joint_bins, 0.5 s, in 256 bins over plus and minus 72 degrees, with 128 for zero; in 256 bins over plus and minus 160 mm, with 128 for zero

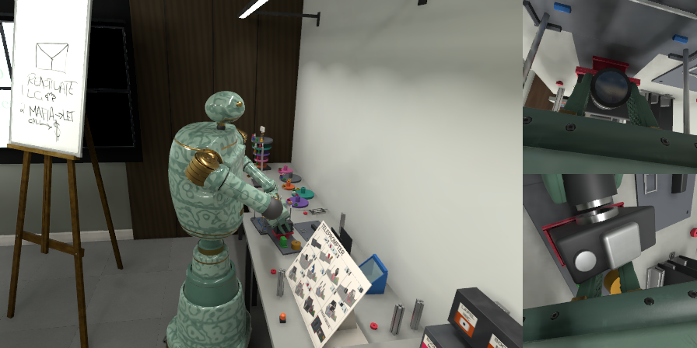R joints 64 -10 -112 84 51 -81 -161, 347 163 71, 43 25 -87, 75 43 50, 20. L joints -19 57 -19 116 84 -38 -41, 303 240 70, 35 -61 -71, 87 49 0, 45. Torso joints 383. Base. Camera 441 -1322 919, -15 93 -35, 98 17 4

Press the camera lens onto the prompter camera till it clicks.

128 128 128 128 128 128 128 47 131 126 126 128 125 125 132 81 128 128 128 128
